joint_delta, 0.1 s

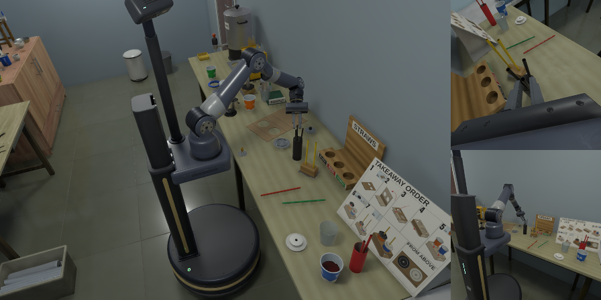R joints -15 61 64 -38 91 -40, 540 -16 967, -30 -71 -64, -92 39 -1, 17. Torso joints 570. Base. Camera -84 -1216 1938, 15 76 -63, 95 -28 -11

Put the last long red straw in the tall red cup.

R500499499500501499500 B500500500
